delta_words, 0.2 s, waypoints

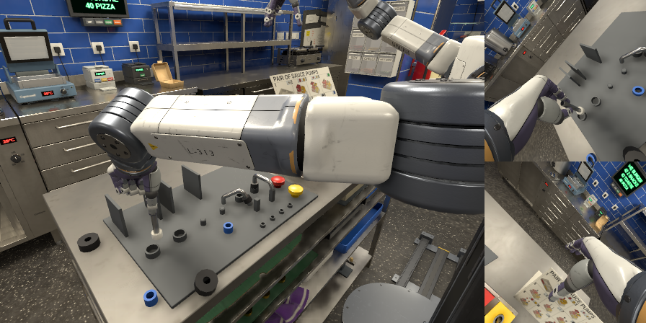R 136 -24 987, 0 100 0, -86 0 51, 96, tips 15 -12 123, 21 106 124, 4 106 125, -13 107 122, -28 104 102. L -176 299 406, 0 100 0, 48 0 -88, 1, tips 15 -35 124, 17 -57 126, 7 -45 63, -9 -41 57, -22 -41 51. Base. Camera 421, 0 45 89, 100 0 0

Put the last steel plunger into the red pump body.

R right 0 L right 35 up 14 away 40 cw 5 close 1t501490497i501510497m500500500r500500500l500500499 B500501500
